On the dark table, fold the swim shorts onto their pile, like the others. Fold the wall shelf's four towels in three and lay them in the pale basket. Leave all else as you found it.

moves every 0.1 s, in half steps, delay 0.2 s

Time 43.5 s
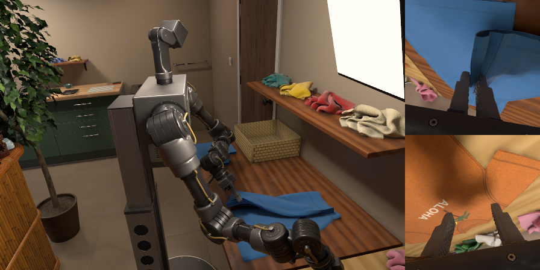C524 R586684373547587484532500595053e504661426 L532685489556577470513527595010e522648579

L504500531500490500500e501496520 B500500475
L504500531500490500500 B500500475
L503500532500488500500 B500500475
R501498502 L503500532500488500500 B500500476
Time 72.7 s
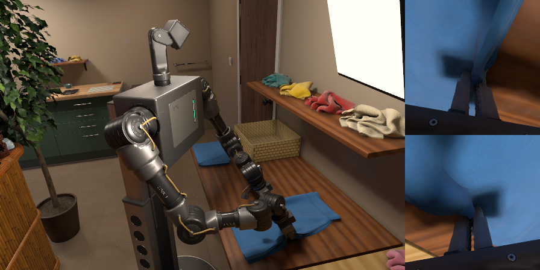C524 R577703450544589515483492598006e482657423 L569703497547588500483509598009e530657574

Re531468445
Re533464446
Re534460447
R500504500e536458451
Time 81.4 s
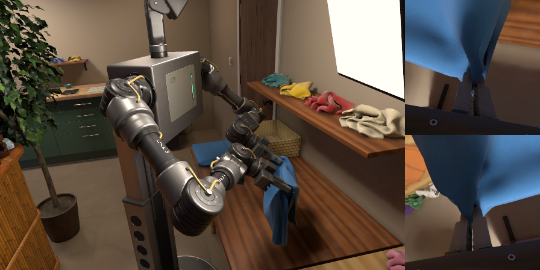C524 R566635436582557491516492598004e492594370 L573636484580557481517509598005e559614564

R478486473497520495500 L513482467499518494500
R476486474497520495500 L512482465498518492500
R475488472499520494500 L510484462498520492500
R478484473499518494500 L510486462499518494500
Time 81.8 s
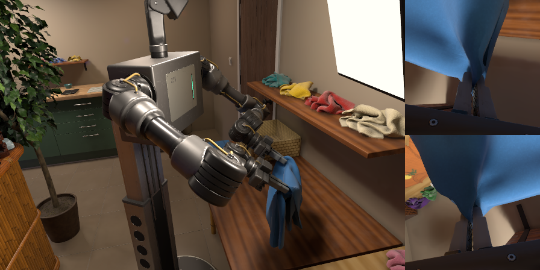C524 R562632431583553480529492595004e504576370 L575633478579554471529509595005e563609562

R485490483498512496500 L508492476
L504496489500504500500
hold
hold
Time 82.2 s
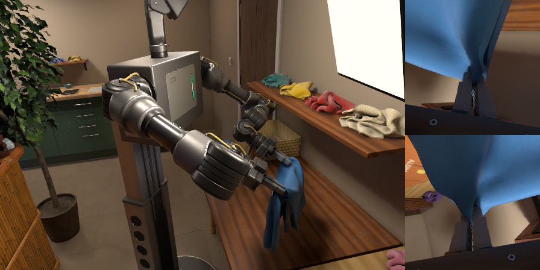C524 R558630426581550470539491592004e505573371 L578630471578550462539508591005e568603559

L499498503
R499500498
hold
hold
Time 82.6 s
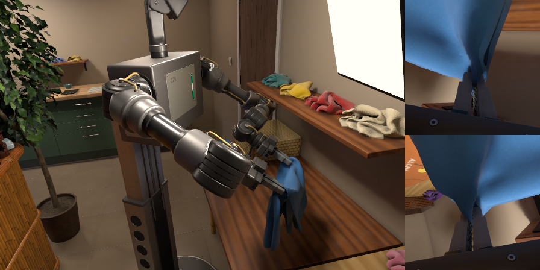C524 R558630426582549469540491591004e506573371 L578630471577550461540509591005e568603559

hold
hold
hold
hold
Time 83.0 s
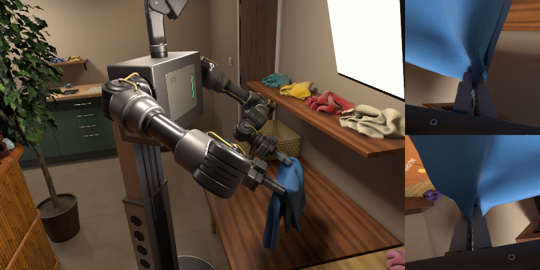C524 R558630426582549469539491591004e506573371 L578630471577550461540509591005e568603559

hold
hold
hold
hold
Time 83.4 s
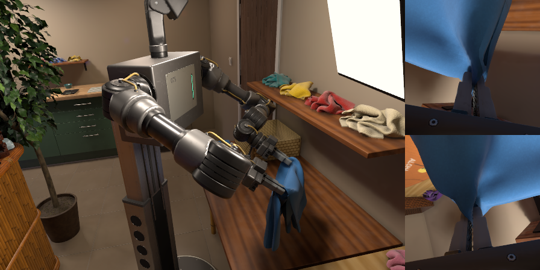C524 R558630426582549469539491591004e506573371 L578630471577550461540509591005e568603559

hold
hold
hold
hold
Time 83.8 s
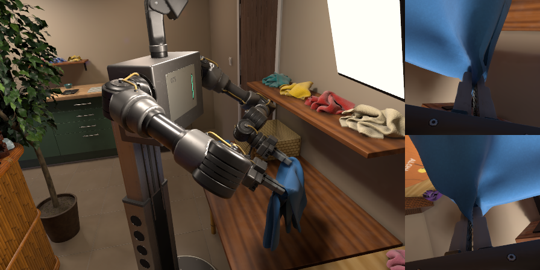C524 R558630426582549469539491591004e506573371 L578630471577550461540509591005e568603559

hold
hold
hold
hold
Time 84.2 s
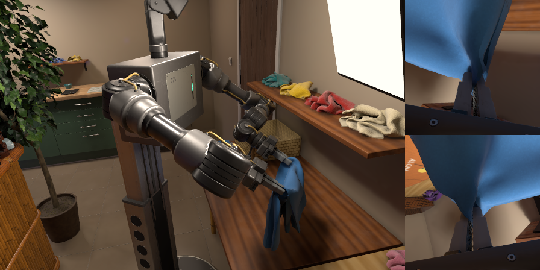C524 R558630426582549469539491591004e506573371 L578630471577550461540509591005e568603559

hold
hold
hold
B500500498
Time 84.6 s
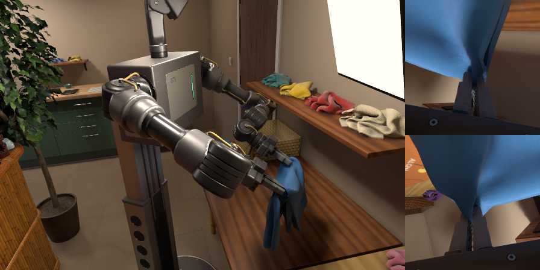C524 R558630426582549469539491591004e506573371 L578630471577550461540509591005e568603559

B499500491
B496500480
R496498497500502500500 L496498497 B494500467
B492500456
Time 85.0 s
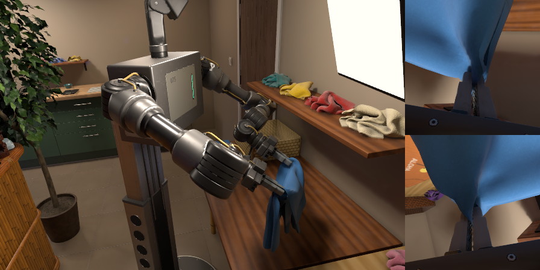C524 R557630424581549468541492591004e504573371 L577630469577550460542509591005e568603558

B490500445
R496498497 L496498497 B489501437
L499498498499502498500 B488501429
B487501427
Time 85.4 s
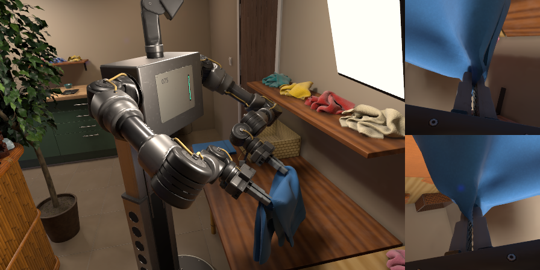C524 R541630411575549456554491584004e485573366 L568630452570550450554509584005e571603544

L498498501 B487501425
B487501425
B487501427
B488501432
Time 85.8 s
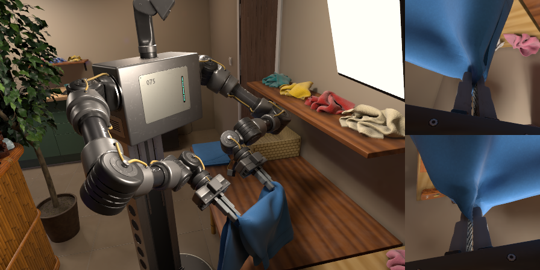C524 R513630395563549440572491569004e449573364 L549630429557550434572509569005e574602517

B489501438
B490501445
B492501456
B495500468
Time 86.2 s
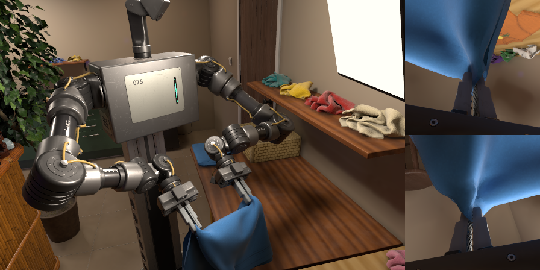C524 R486630386550549429584491553004e416573370 L528630413542550424584509553005e570603493

R503500501 L504500503 B497500480
R505500502 L505500502 B498500491
R505500502 L505500502500498500500 B493500498
R503498501500500500500 B482500501
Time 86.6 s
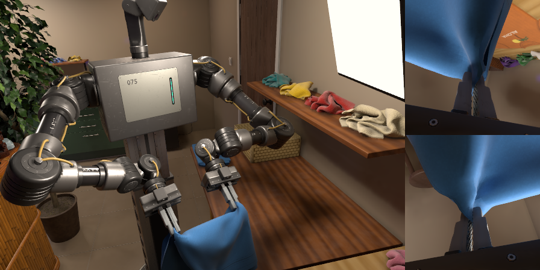C524 R474630385544549425588491546004e400573375 L518630407536550421589509545005e566603482

B468500501
B457500501
R491492513 B447500501
B441500501
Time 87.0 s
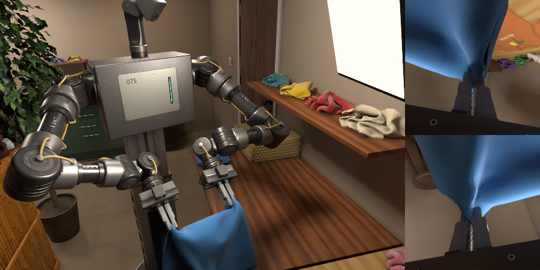C524 R471630392544550425589491546004e396573382 L514631415536550422588509546005e562603488

B438500501
B439500501
B441500501
B446500500
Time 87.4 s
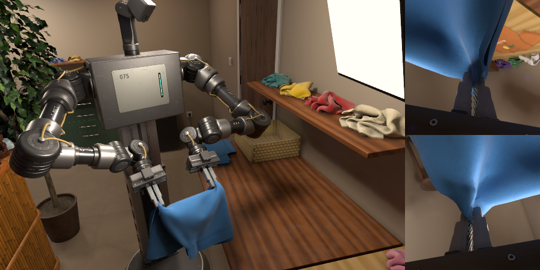C524 R458629417544549425588491546004e385573404 L502630440536550421588509546005e551603511

B454500500
B464500500
B477500500
B490500500
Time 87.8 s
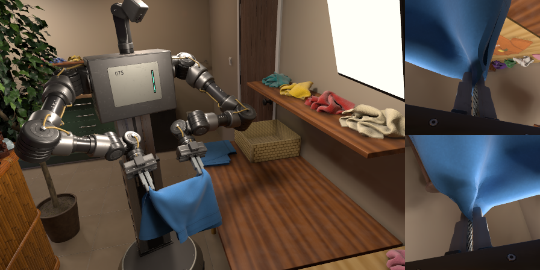C524 R448629437544549425588491546004e374573425 L491630460537550421588509546005e540603532

B498500503
B501500508
B500500515
B500500521
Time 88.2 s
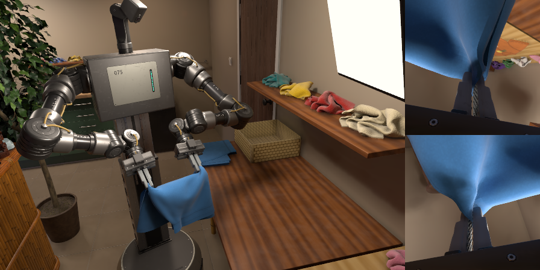C524 R447630440545549425588491547004e372573430 L490630463537550422588508547005e537603538

R499496507 B500500528
B500500535
L504500500 B500500541
B500500546
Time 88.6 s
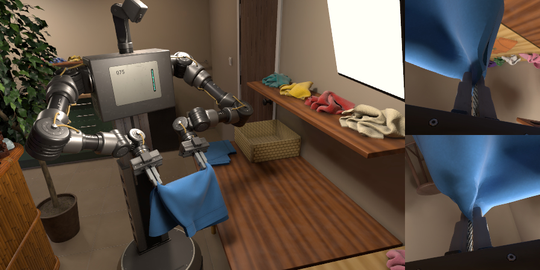C524 R456629444550549429584491553004e380573428 L497630470543550424584508553005e539603546

R501500502 B500500551
R500498504 B500500557
B500500562
L500498504 B500500566
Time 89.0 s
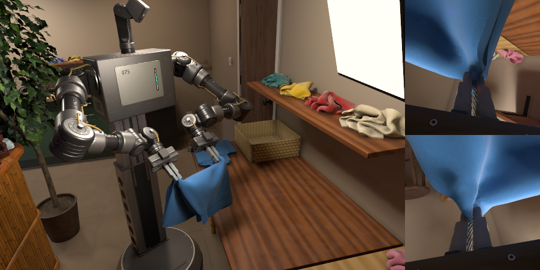C524 R474630452559549437576491564004e399574426 L511630484553550431576508565005e541603564

R501498502500498500500 B500500569
B500500573
B500500576
B500500579
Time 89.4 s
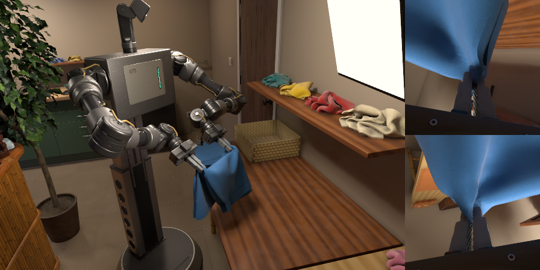C524 R496630468572549451561491579004e428573427 L526630507566550444561509579005e539603591

B500500581
R501500502 B500500583
B500500585
B500500585
